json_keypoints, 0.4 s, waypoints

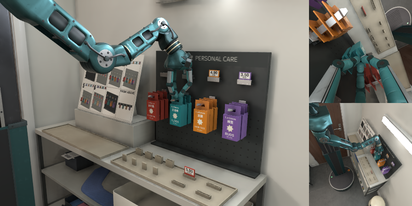R 234 532 255, 0 0 -100, -91 -42 0, 5, tips 0 -10 153, 10 6 153, -10 6 153. Base. Camera 755 -255 427, -61 76 -21, 78 62 0
{"arm": {"points": [234.1, 532.0, 375.3, 245.5, 537.8, 255.3, 222.7, 527.2, 255.3], "thumb": [0.0, -9.8, 152.9], "index": [10.1, 5.8, 153.0], "middle": [-9.6, 5.6, 152.6]}, "base": [0.0, 0.0, 0.000]}

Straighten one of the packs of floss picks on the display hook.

{"arm": {"points": [233.9, 530.7, 375.3, 243.0, 535.4, 255.3, 224.8, 527.0, 255.3], "thumb": [0.0, -4.8, 150.9], "index": [4.9, 3.3, 150.6], "middle": [-3.8, 2.5, 150.1]}}
